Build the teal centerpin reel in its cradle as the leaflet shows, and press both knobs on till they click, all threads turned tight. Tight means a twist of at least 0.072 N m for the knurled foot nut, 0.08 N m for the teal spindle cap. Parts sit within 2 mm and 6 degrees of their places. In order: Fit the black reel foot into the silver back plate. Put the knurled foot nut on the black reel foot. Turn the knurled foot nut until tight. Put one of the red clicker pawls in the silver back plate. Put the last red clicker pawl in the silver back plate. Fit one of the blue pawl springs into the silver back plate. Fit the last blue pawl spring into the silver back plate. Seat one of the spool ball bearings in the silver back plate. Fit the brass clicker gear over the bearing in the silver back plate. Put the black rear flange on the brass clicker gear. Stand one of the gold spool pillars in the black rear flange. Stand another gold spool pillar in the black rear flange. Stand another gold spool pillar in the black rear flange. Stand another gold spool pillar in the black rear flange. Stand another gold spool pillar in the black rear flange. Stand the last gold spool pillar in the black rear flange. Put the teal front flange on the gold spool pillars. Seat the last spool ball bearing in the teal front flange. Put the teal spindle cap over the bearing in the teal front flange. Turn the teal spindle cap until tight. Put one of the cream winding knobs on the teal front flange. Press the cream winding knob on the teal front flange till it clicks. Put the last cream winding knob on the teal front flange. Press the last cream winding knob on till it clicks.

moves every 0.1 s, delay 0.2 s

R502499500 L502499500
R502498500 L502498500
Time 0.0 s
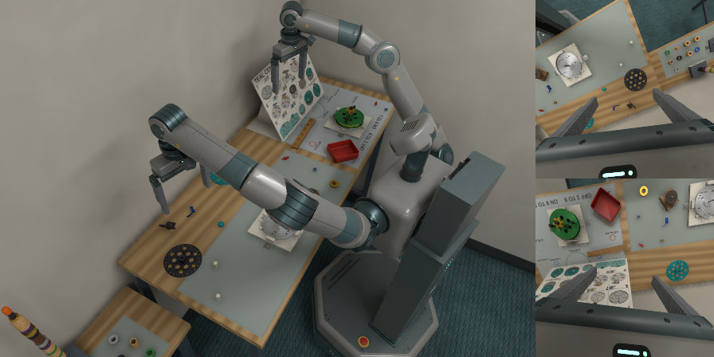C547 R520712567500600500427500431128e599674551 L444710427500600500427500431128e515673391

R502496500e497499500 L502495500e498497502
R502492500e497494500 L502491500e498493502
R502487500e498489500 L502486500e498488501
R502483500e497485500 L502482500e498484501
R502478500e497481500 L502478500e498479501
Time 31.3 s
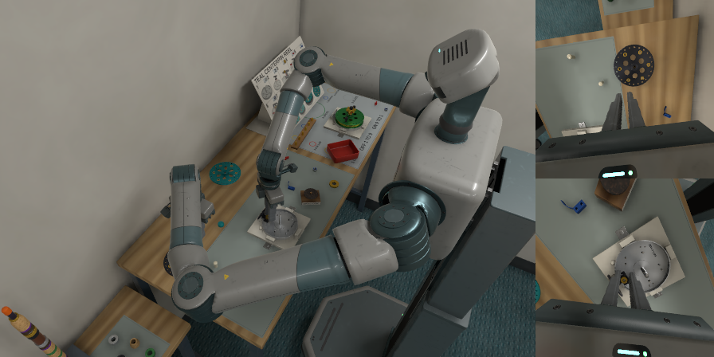C547 R502778462500600500535500406020e538667526 L445760430500600500413500549013e466695347

R502500496500565500500
R501500495500573500500
R500500495500577500500e502513501
R499500495500579500500
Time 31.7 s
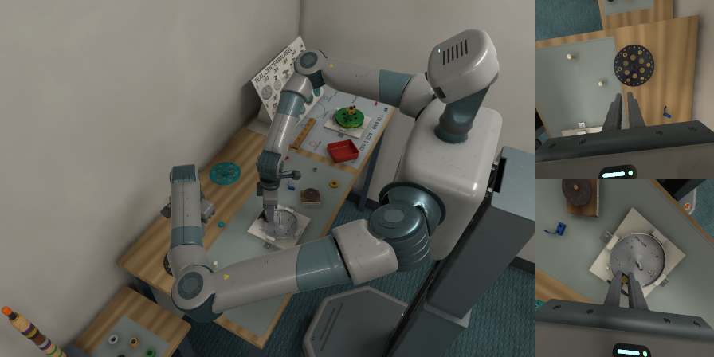C547 R502778461500600500490500401014e538670526 L445760430500600500413500549013e466695347

R497500496500580500500
R497500497500579500500
R497500499500562500500
R499500500500537501510
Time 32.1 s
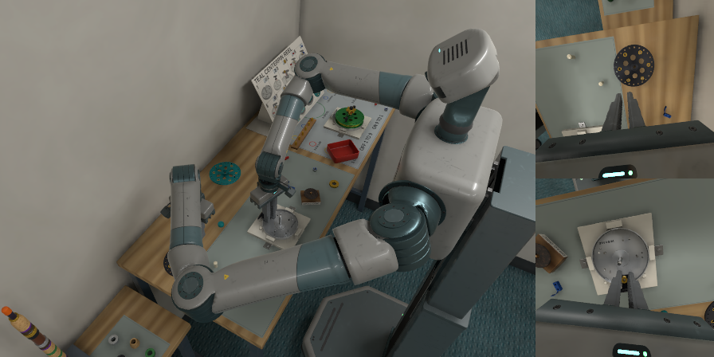C547 R502778459500600500419500442014e538674526 L445760430500600500413500549013e466695347

R502500501500498501506
R504500502500463501500
R506500502500438500500
R506500503500426500500e497484499
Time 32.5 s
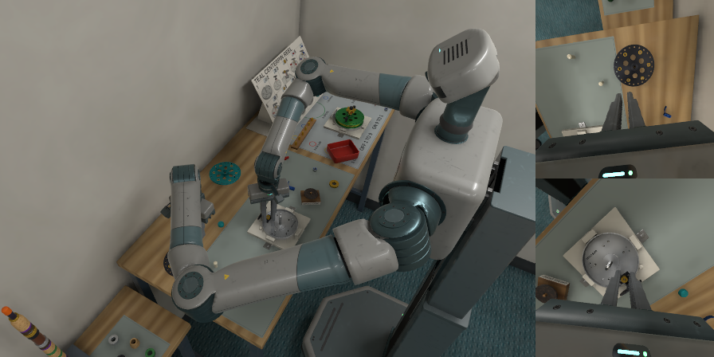C547 R501778459500600500404500472020e539677527 L445760430500600500413500549013e466695347

R505499504500422499500
R504498505500421500500
R502498506500422500500
R502499506500422500500
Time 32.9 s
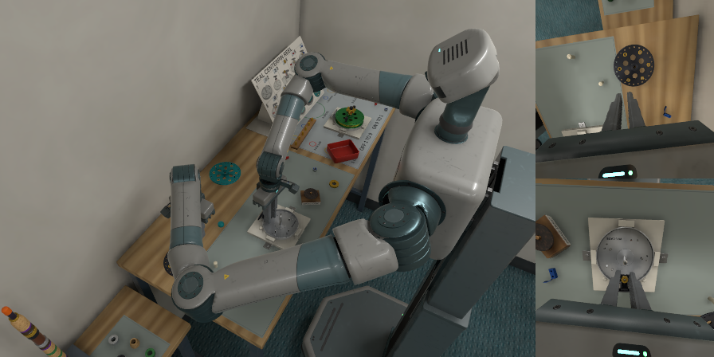C547 R502778460500600500450500414020e538673527 L445761430500600500413500549013e466695347

R501499505500437500500
R499499504500459500480
R500500501500494500500e503510503
R500499499500529500500e506519506
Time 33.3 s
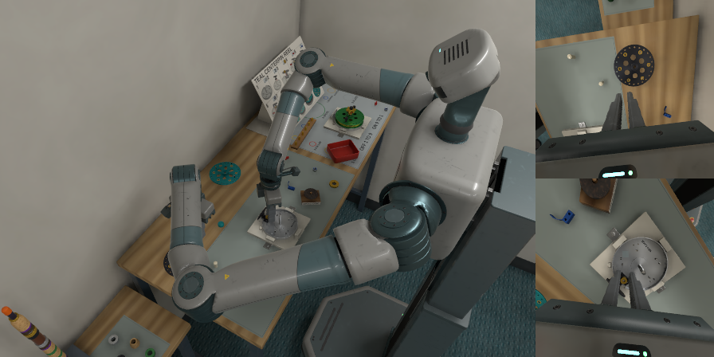C547 R503778461500600500524500403019e538669526 L445760430500600500413500549013e466695347

R501499496500555500500
R500499495500570501500
R499499495500576501500
R498500496500579500500
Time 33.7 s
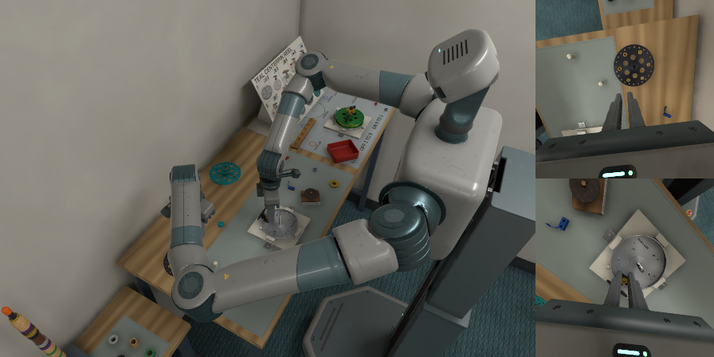C547 R503778461501600500498500400014e539672527 L445761430500600500413500549013e466695347

R497500497500580500500
R496500498500581500500
R496500499500571500500
R498499500500548500500
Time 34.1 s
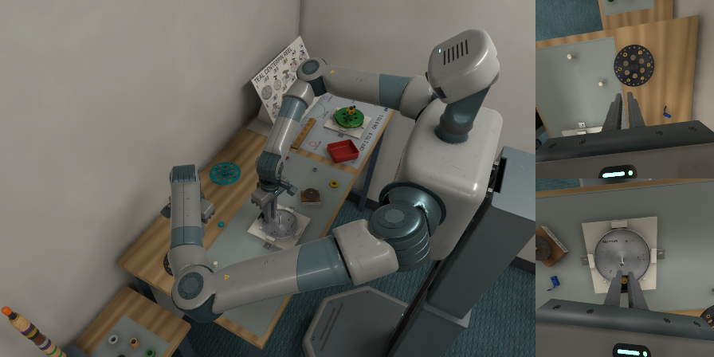C547 R502778459500600500425500434014e540678528 L445760430500600500413500549013e466695347

R500499501500515500510
R503499503501477500506 L502499501
R505499504501448501500e497486500
R505501503500430501500e495482498
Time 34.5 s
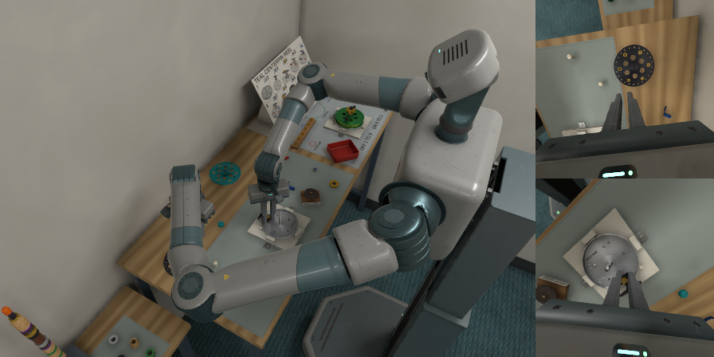C547 R501778459501600499403501475023e541683528 L445760430500600500413500549013e466695347

R505500503500423500500e496482499
R504499504500422500500e497483500
R504498505500422500500
R503498506500422500500
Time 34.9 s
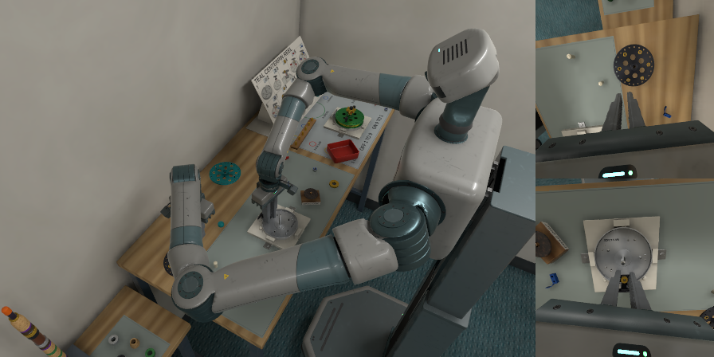C547 R502779460500600500443500418020e540678528 L445761430500600500413500549013e466695348

R502499506500429500500
R500499505500450500500
R500499502500479500480
R500499500501516501500
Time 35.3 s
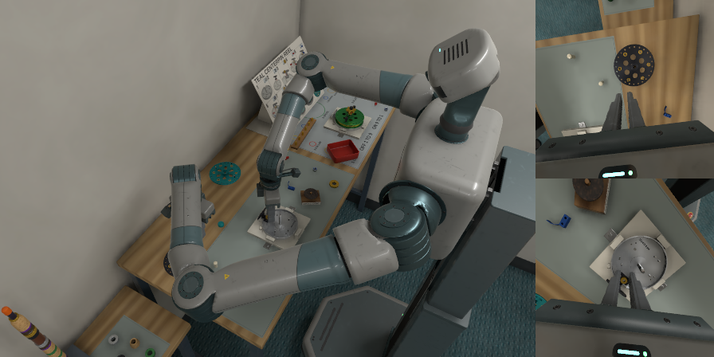C547 R503778461500600499519499402019e539673528 L445761430500600500413500549013e466695348

R500499498501546501500
R501499496501565501500e501512499
R500499495500573500500e502514500
R498499496500577500500
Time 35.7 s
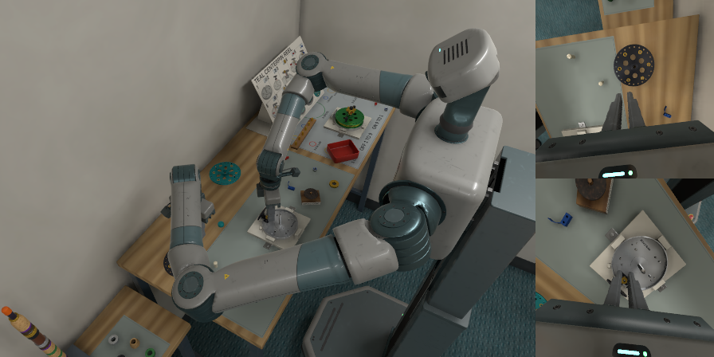C547 R503778461500600500505500400014e539673528 L445761430500600500413500549013e466695348

R497499496500580500500
R496499497500581500500
R496499498500577501500
R497500500500557501500
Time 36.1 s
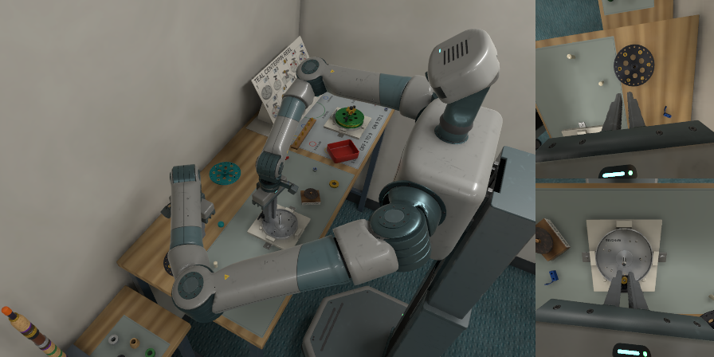C547 R502778459501600500430500428014e540678528 L445761430500600500413500549013e466695347

R499499501500530501510
R502499502500491500506
R503500503500458500500e497489499
R505500503500435500500
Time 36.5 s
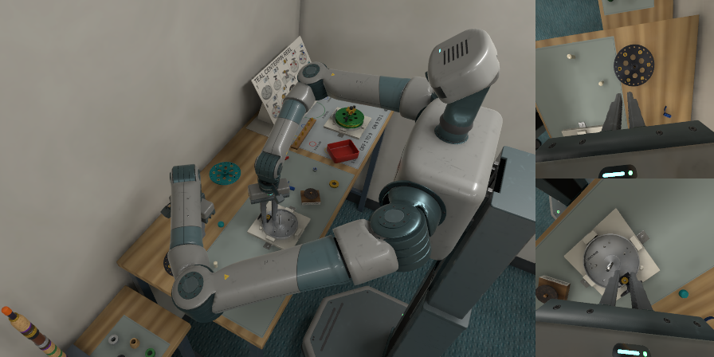C547 R501778459500600500403500477022e541682528 L445760430500600500413500549013e466695348

R506500503500425500500
R505499504500422500500
R504498505500422500500
R503499506500422500500
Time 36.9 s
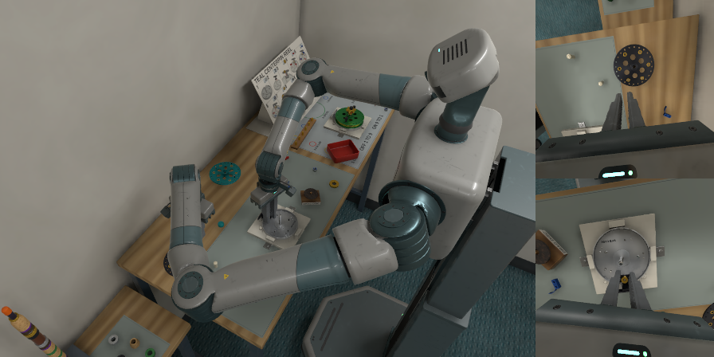C547 R502779460500600500436500423020e540679528 L445761430500600500413500549013e466695348

R502499506500424500500e497484499
R501499505500441500500
R499499504500464501500
R499499502500483501500
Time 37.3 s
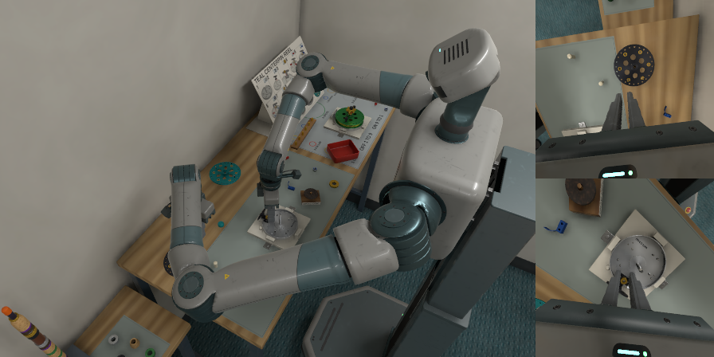C547 R503778461501600500513500401019e540674528 L445760430500600500413500549013e466695347

hold
hold
hold
hold
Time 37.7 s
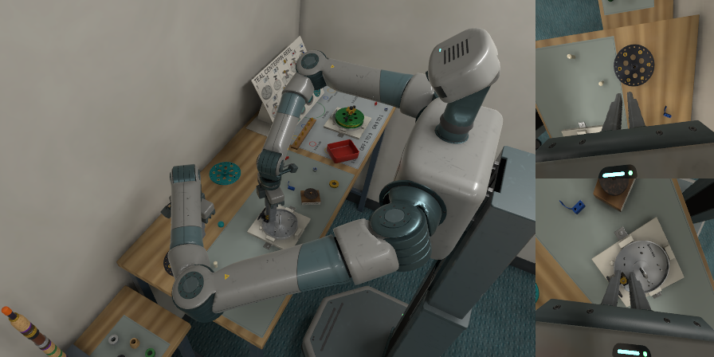C547 R503778461501600499535499406019e539672528 L445761430500600500413500549013e466695348

R500499500501524501481
R500499498501547500500
R501499496500566500500
R500499495500573500500
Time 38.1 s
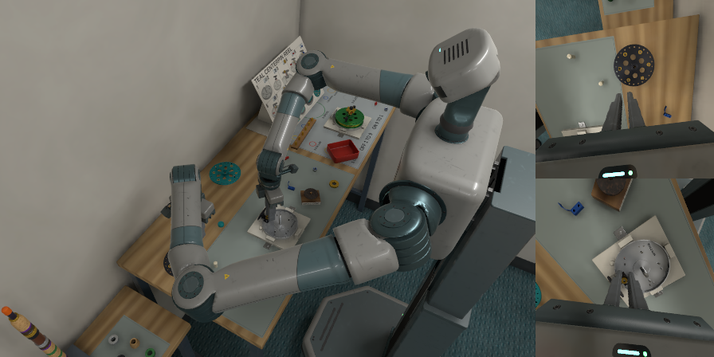C547 R502778462500600500526500403014e539672528 L445761430500600500413500549013e466695348

R499499495500577501500e503515501
R498499496500579500500e502516499
R497499497500581500500e503516500
R496500498500580500500
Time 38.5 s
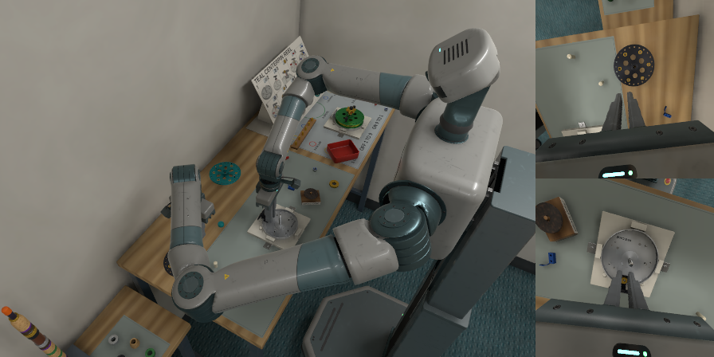C547 R502778460500600500451500413014e540676528 L445761430500600500413500549013e466695348

R497500499500562500500
R499499501500536501510
R502499502500498501506
R502500502500463501500
